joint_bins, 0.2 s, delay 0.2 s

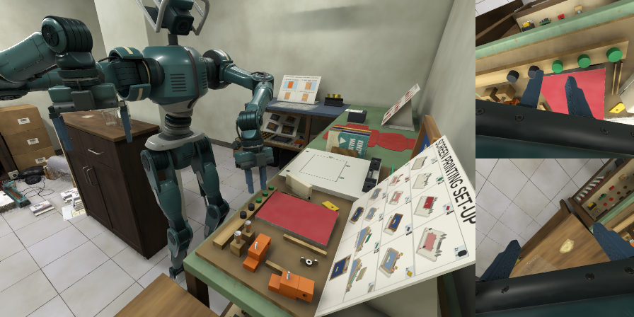R joints 102 89 -84 113 -82 105 -130, 347 -431 281, 1 1 -100, 41 91 1, 110. L joints 82 -5 -101 58 -103 66 -134, 548 -94 79, 24 -10 -97, 37 93 0, 34. Torso joints 472. Base. Camera 900 -567 450, -61 67 -42, 74 67 -1

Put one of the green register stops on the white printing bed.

128 128 128 128 128 128 128 255 121 125 125 118 126 122 123 80 128 128 128 128
